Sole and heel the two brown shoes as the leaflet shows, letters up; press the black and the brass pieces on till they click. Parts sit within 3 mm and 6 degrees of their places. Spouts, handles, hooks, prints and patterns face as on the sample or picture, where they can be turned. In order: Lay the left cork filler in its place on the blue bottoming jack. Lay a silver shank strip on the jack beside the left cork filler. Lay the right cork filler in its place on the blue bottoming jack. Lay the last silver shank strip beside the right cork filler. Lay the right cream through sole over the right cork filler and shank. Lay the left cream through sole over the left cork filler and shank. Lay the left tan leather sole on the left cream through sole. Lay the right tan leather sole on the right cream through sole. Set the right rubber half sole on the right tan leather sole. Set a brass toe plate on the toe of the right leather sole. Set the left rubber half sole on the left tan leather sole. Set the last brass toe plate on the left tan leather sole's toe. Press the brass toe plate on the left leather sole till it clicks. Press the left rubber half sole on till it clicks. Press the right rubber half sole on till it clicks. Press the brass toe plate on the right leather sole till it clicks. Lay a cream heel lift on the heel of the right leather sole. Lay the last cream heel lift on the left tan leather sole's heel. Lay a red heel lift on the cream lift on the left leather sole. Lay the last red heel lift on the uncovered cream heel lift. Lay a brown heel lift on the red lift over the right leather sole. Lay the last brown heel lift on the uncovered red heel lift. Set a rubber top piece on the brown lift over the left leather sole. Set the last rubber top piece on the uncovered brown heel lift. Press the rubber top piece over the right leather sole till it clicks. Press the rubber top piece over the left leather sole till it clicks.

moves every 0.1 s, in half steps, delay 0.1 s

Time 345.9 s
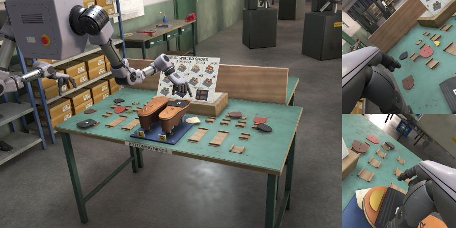C524 R502663697501600499584498445071t516488623i526605625m505544574r489540566l473538559e432614644 L327653722507599514441516421096t515510624i525400626m505396626r489460566l473463559e273609624

hold
hold
Lt500501500m500506500
Li500496499m500530494
Lt500502500m500553473
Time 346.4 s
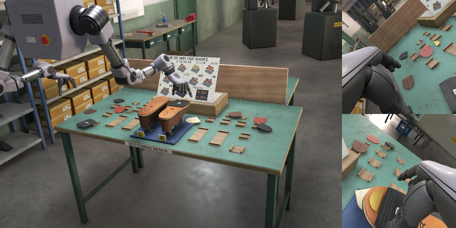C524 R502663697501600499584498445071t516488623i526605625m505544574r489540566l473538559e432614645 L327653722507599515441516421096t515510624i525400626m505400626r489460566l473463559e273609624

Li500496499m500549455
Lm500528460
Lm500509478
Lm500502493
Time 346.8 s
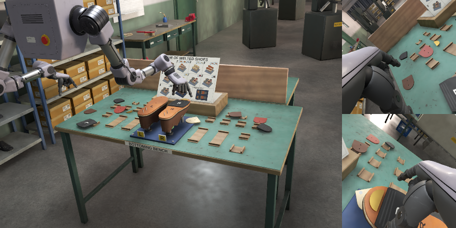C524 R502663697501600499584498445071t516488623i526605625m505544574r489540566l473538559e432614645 L327653722507599514441516421071t515512623i526396625m505455581r489460566l473463559e273609624

Lm500501494
Lt501496501i500503501
R494498496500492500500 L504506498500506500500t500492501i499506501
R486496489500484500500 L508514498498516500500t500492501i499506501
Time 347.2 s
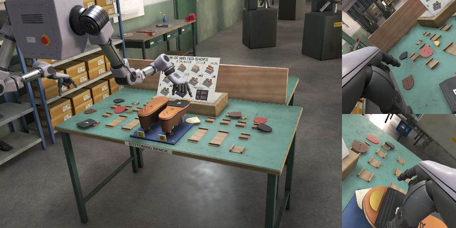C524 R502663697501600499584498446071t516488623i526605625m505544574r489540566l473538559e432614645 L327653722507599514440516421068t515509624i526397625m505456574r489460566l473463559e273609624

R475494479498472498500 L512524497498530502500t500494500i500505500
R465494472498462498500 L516532495498540502500i500504500
R460492464498452496500 L520540491496548502500t500496501
R454490460498444496500 L526548491496556504500t500501500
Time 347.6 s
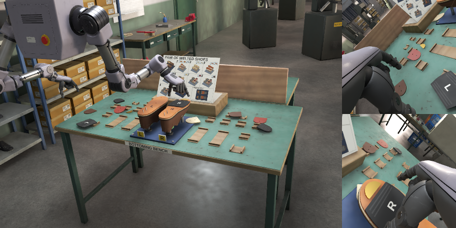C524 R496662692503600499594497467071t516488623i526605625m505544574r489540566l473538559e426619636 L331659721509599511423514438056t515502624i525404626m505456574r489460566l473463559e269609630

R450490458498442496500 L528550491496560504500t500501500
R450488456498440496500 L530550491496562504500t500501500
R450488456500440496500 L528550491496562504500
R450488456500438496500 L532550491498564504500t500502500i500499500
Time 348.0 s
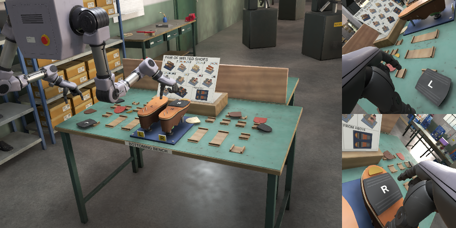C524 R485659683507600499599493511071t516488623i526605625m505544574r489540566l473538559e413625617 L336669719509600505403510476056t515502625i525405626m505456574r489460566l473463559e270613641

R450490456500438496500 L530550491498564504500t500505500i500495500
R450490458502440496500 L530550489498560506500t500505500
R448490456502440496500 L530550491500560506500
R450490456502440496500 L530550489500562506500
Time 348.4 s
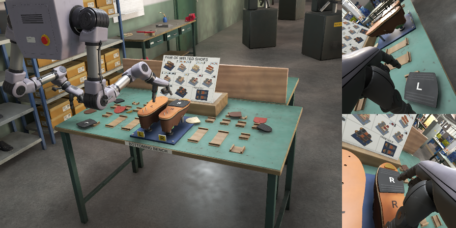C524 R473656672510599504581489558071t516488623i526605625m505544574r489540566l473538559e401624591 L344682716506600499404506528064t515507624i525400626m505456574r489460566l473463559e290623653

R452490456502440498500 L526546491502556506500
R452490456502440498500 L526540493502550504500
R454492458502444498500 L520532493500540504500
R457492466504450500500 L514524495500530504500
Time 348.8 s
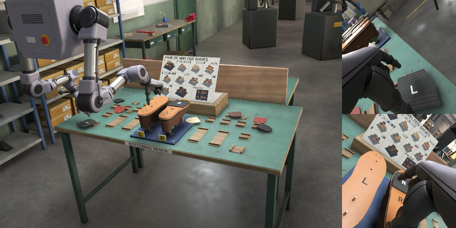C524 R464654664511599509552486584071t516488623i526605625m505544574r489540566l473538559e402619574 L349690715503600499420503559064t515507625i525400626m505456574r489460566l473463559e303625658

R467494475504460502500 L508514498502516502500
R477498479502470502500
R487500487500482502500 L500500500500502502500
hold
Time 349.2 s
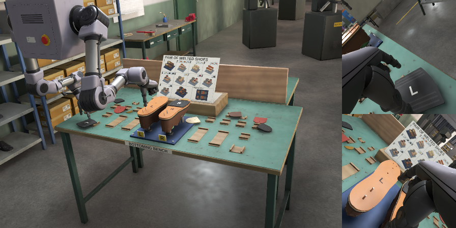C524 R457653659508599514528484595071t516488623i526605625m505544574r489540566l473538559e410611558 L350693714501600499426502567064t515507625i525400626m505456574r489460566l473463559e310626661

hold
hold
hold
hold
L496510498
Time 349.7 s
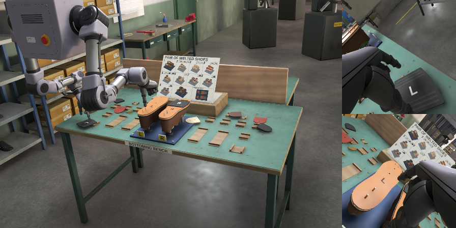C524 R457653659507599514527485595071t516488623i526605625m505544574r489540566l473538559e412610556 L350693714501600499427502568064t515507624i525400626m505456574r489460566l473463559e311626661

L492524492
L491536488
L491542488
L492542492
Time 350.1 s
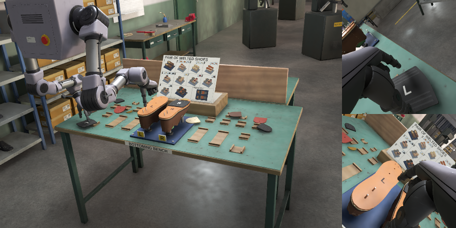C524 R457653659507599514527485595071t516488623i526605625m505544574r489540566l473538559e412610556 L349699712501600498427502568064t515507624i525400626m505456574r489460566l473463559e310626660

L496540496
L498532500
L500522500
hold
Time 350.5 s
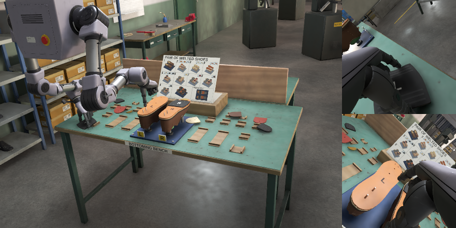C524 R457653659507599514527485595071t516488623i526605625m505544574r489540566l473538559e412610556 L348706712501600498427502568064t515507624i525400626m505456574r489460566l473463559e311625662

L500504498
Lt500495501i499505501
Lt501482503i499517503m500500498r500500498l500499498
Lt501470503i498530502m500500497r500500497l500500497
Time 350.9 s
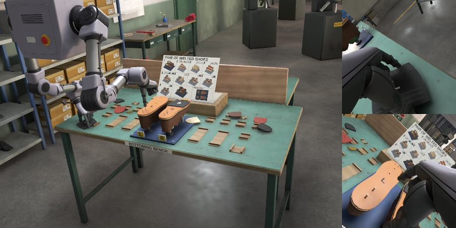C524 R457653659507599514527485595071t516488623i526605625m505544574r489540566l473538559e412610556 L348707712501600499427501568063t515507625i525401626m505456574r489460566l473463559e312625663

Lt501466502i497533501m500500497
Lt501471500i498526499m500500497r500500497l500500498
R500500498 Lt501478499i499517498m500500497r500500497l500500498
Lt503465489i498527489m500500497l500500498
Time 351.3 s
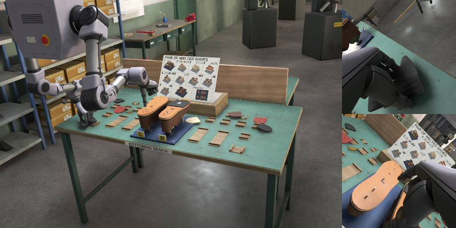C524 R457653659507599514527485595071t516488623i526605625m505544574r489540566l473538559e412610556 L348706712500600499427501568030t514486627i523427628m505456570r489460562l473462556e312625662

Lt502466488m500500497r500500497l500500498
Li499518491m500500497l500499498
Lt503469488i498530487m500499498r500499497l500499498
Lt502469489i498529488l500499498
